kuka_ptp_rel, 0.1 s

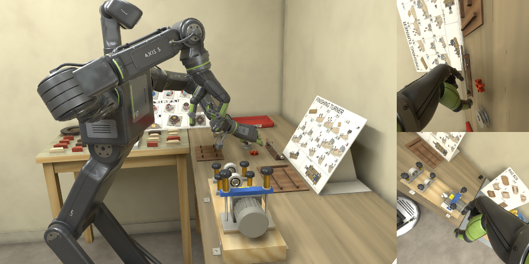R joints 127 68 -99 111 104 -94 27, 385 -300 1169, -33 -10 -94, 90 27 -34, 26, tips 15 18 124, 15 75 126, 7 44 74, -10 40 66, -22 39 60. L joints 64 66 -101 116 0 -74 46, 471 400 876, 23 75 -62, -96 29 0, 36, tips 15 -12 124, 16 -82 125, 6 -44 74, -10 -40 66, -22 -39 60. Torso joints 450. Base. Camera 551 -1118 1407, -21 93 -29, 98 20 -5

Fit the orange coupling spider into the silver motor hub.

L: PTP_REL {A1 -0.42, A2 -0.24, A3 -0.10, A4 -0.43, A5 -0.43, A6 0.17, A7 0.40}
L: GRIP(36.0)
